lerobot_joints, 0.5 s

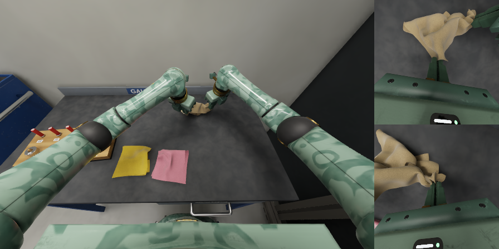R joints 68 16 -54 64 83 -102 34, 633 -128 882, 20 13 -97, 55 -83 0, 2. L joints 66 9 -58 81 80 -109 59, 572 7 911, 28 -17 -94, -53 -85 0, 2. Torso joints 315. Base. Head 0 52. Camera 150 0 1344, 62 0 -79, 0 -100 0
{"right_j1.pos": 68.2, "right_j2.pos": 16.1, "right_j3.pos": -53.9, "right_j4.pos": 64.4, "right_j5.pos": 83.5, "right_j6.pos": -102.2, "right_j7.pos": 34.2, "right_grip.pos": 2, "left_j1.pos": 65.7, "left_j2.pos": 9.1, "left_j3.pos": -58.0, "left_j4.pos": 81.2, "left_j5.pos": 79.5, "left_j6.pos": -108.6, "left_j7.pos": 59.0, "left_grip.pos": 2, "t1.pos": 315.2, "forward.pos": 0.0, "left.pos": 0.0, "turn_left.pos": 0.0, "pan.pos": -0.1, "tilt.pos": 51.9}

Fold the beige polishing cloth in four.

{"right_j1.pos": 67.2, "right_j2.pos": 25.4, "right_j3.pos": -52.1, "right_j4.pos": 82.6, "right_j5.pos": 88.2, "right_j6.pos": -108.2, "right_j7.pos": 48.6, "right_grip.pos": 2, "left_j1.pos": 67.9, "left_j2.pos": 10.9, "left_j3.pos": -56.0, "left_j4.pos": 87.5, "left_j5.pos": 85.0, "left_j6.pos": -110.5, "left_j7.pos": 54.4, "left_grip.pos": 1, "t1.pos": 315.1, "forward.pos": 0.0, "left.pos": 0.0, "turn_left.pos": 0.0, "pan.pos": -0.1, "tilt.pos": 51.9}
